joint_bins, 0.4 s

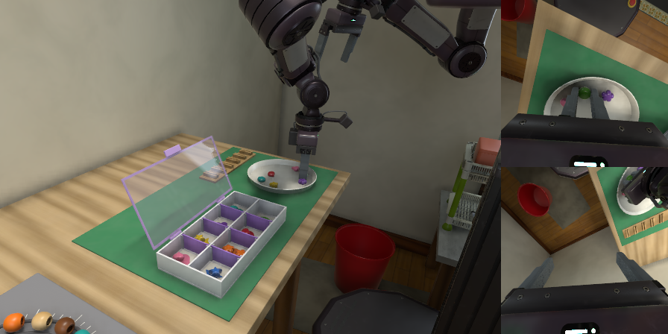R joints 0 13 -34 133 1 -114 49, 377 -74 1066, 26 -4 -97, 25 97 2, 110. L joints 45 33 -91 94 -63 -39 168, 328 118 800, 0 0 -100, -44 90 0, 21. Torso joints 871. Camera -19 819 1169, 54 -73 -42, -79 -61 3

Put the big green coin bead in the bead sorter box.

128 128 127 128 128 128 129 255 133 167 134 165 119 134 117 0 128
